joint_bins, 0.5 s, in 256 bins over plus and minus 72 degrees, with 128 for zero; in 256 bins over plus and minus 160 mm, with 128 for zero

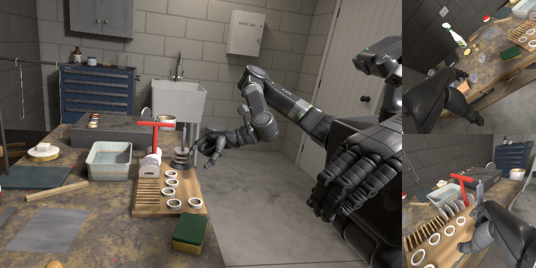R joints 131 41 -118 134 -131 91 -8, 510 -171 89, 63 30 -71, 46 -88 5, 49, tips 15 4 125, 15 90 126, 6 44 74, -10 40 66, -21 39 59. L joints -28 110 85 123 100 -95 53, 380 281 238, 0 0 -100, -100 0 0, 96, tips 15 12 123, 21 -106 124, 4 -106 125, -13 -107 122, -28 -104 102. Torso joints 179. Base. Camera 657 542 411, -19 -93 -32, -98 16 12

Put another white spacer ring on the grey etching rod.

120 104 135 108 137 111 110 130 128 128 128 128 128 128 128 128 128 128 128 128 128 128 128 128 128 128 128 128 128 128 255 128 128 128 128 128 128 128 128 128 128 128 128 128 128 128 127 128 128 128
